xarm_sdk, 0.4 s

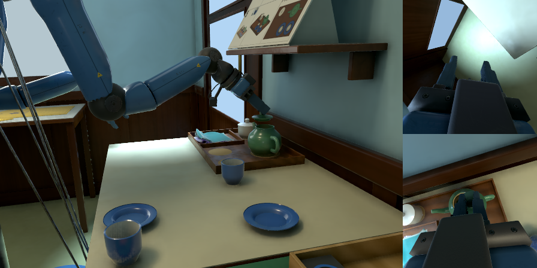R 628 -374 920, 60 -41 -68, -56 -83 1, 15. L 412 176 844, 55 0 -83, -83 0 -55, 50. Base. Camera -141 -984 1088, 63 74 -24, 76 -65 -3
right.set_servo_cartesian([628.5, -373.7, 919.8, 179.5, -47.0, -33.8])
right.set_gripper_position(139)
left.set_servo_cartesian([412.3, 175.7, 843.8, -146.5, 0.0, -89.7])
left.set_gripper_position(452)
base.move(0.0, 0.0, 0.0)

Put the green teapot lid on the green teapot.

right.set_servo_cartesian([656.0, -359.5, 899.3, 180.1, -47.2, -27.4])
right.set_gripper_position(0)
left.set_servo_cartesian([412.3, 175.8, 843.8, -146.6, 0.0, -89.8])
